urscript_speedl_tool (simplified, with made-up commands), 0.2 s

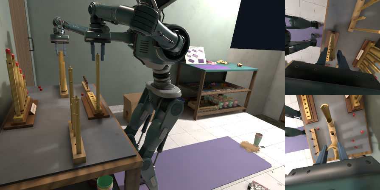R -533 187 1249, 14 94 -31, -91 0 -41, 31. L -203 142 881, 0 100 0, -91 0 -41, 31. Base. Camera 456, 3 33 94, 100 -8 0

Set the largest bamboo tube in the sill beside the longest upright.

right: speedl(in_tool([0.000, 0.000, 0.000, 0.00, 0.00, 0.00]), a=5)
right: rq_move(254)
left: speedl(in_tool([0.000, 0.000, 0.000, 0.00, 0.00, 0.00]), a=5)
left: rq_move(183)
set_base([0.000, 0.000, 0.00])
